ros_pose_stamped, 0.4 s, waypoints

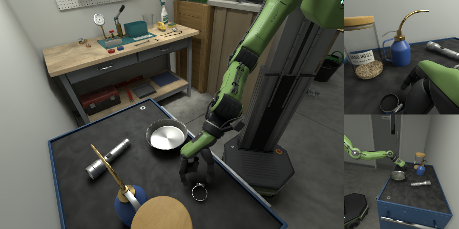R 656 -470 29, 57 16 -81, 26 -96 0, 34, tips 14 13 124, 15 80 126, 6 43 74, -10 40 66. Camera 895 -473 491, -73 -17 -66, -18 98 -6
pose: {position: {x: 0.6559, y: -0.4703, z: 0.0295}, orientation: {x: -0.942, y: -0.127, z: -0.307, w: 0.042}}
gripper: {position: 0.0338}
thumb: {thumb_x: 0.0144, thumb_y: 0.0128, thumb_z: 0.1241}
index: {index_x: 0.0150, index_y: 0.0799, index_z: 0.1257}
middle: {middle_x: 0.0064, middle_y: 0.0431, middle_z: 0.0736}
ring: {ring_x: -0.0098, ring_y: 0.0403, ring_z: 0.0659}

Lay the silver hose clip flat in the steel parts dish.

pose: {position: {x: 0.6791, y: -0.4644, z: 0.0168}, orientation: {x: -0.940, y: -0.144, z: -0.305, w: 0.049}}
gripper: {position: 0.0341}
thumb: {thumb_x: 0.0141, thumb_y: 0.0130, thumb_z: 0.1241}
index: {index_x: 0.0150, index_y: 0.0801, index_z: 0.1257}
middle: {middle_x: 0.0064, middle_y: 0.0432, middle_z: 0.0733}
ring: {ring_x: -0.0098, ring_y: 0.0404, ring_z: 0.0655}
